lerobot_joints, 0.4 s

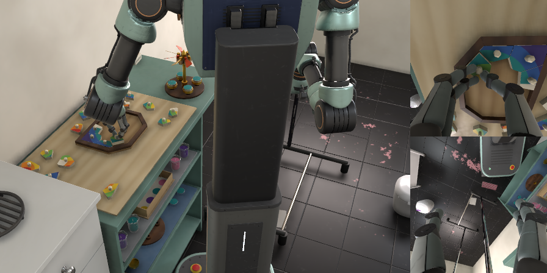R joints -29 2 127 2 -99 -89, 258 -242 969, 0 0 -100, 0 100 0, 126, tips 0 -75 146, 12 74 147, -12 74 147. L joints -12 26 88 28 -80 -122, 330 392 860, -5 -2 -100, 52 85 -5, 3, tips 0 11 146, 12 -11 147, -12 -6 146. Torso joints 931. Base. Camera -1055 220 1955, 77 -9 -63, -10 -99 1
{"right_j1.pos": -28.8, "right_j2.pos": 1.9, "right_j3.pos": 127.4, "right_j4.pos": 1.7, "right_j5.pos": -98.6, "right_j6.pos": -88.8, "right_grip.pos": 100, "right_thumb_x.pos": 0.0, "right_thumb_y.pos": -74.9, "right_thumb_z.pos": 145.6, "right_index_x.pos": 11.5, "right_index_y.pos": 73.6, "right_index_z.pos": 146.7, "right_middle_x.pos": -11.5, "right_middle_y.pos": 73.6, "right_middle_z.pos": 146.7, "left_j1.pos": -11.9, "left_j2.pos": 26.3, "left_j3.pos": 88.5, "left_j4.pos": 27.8, "left_j5.pos": -79.5, "left_j6.pos": -122.4, "left_grip.pos": 2, "left_thumb_x.pos": 0.0, "left_thumb_y.pos": 11.0, "left_thumb_z.pos": 145.7, "left_index_x.pos": 11.5, "left_index_y.pos": -11.4, "left_index_z.pos": 147.4, "left_middle_x.pos": -11.5, "left_middle_y.pos": -6.1, "left_middle_z.pos": 145.7, "t1.pos": 931.3, "forward.pos": 0.0, "left.pos": 0.0, "turn_left.pos": 0.0}

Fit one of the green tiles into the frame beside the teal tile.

{"right_j1.pos": -28.8, "right_j2.pos": 1.9, "right_j3.pos": 127.4, "right_j4.pos": 1.7, "right_j5.pos": -98.6, "right_j6.pos": -88.8, "right_grip.pos": 100, "right_thumb_x.pos": 0.0, "right_thumb_y.pos": -74.9, "right_thumb_z.pos": 145.6, "right_index_x.pos": 11.5, "right_index_y.pos": 73.6, "right_index_z.pos": 146.8, "right_middle_x.pos": -11.5, "right_middle_y.pos": 73.6, "right_middle_z.pos": 146.8, "left_j1.pos": -11.6, "left_j2.pos": 25.5, "left_j3.pos": 86.5, "left_j4.pos": 27.1, "left_j5.pos": -78.1, "left_j6.pos": -124.0, "left_grip.pos": 0, "left_thumb_x.pos": 0.0, "left_thumb_y.pos": 7.9, "left_thumb_z.pos": 144.5, "left_index_x.pos": 11.5, "left_index_y.pos": -6.4, "left_index_z.pos": 145.7, "left_middle_x.pos": -11.5, "left_middle_y.pos": -6.2, "left_middle_z.pos": 145.6, "t1.pos": 931.3, "forward.pos": 0.1, "left.pos": 0.0, "turn_left.pos": 0.0}
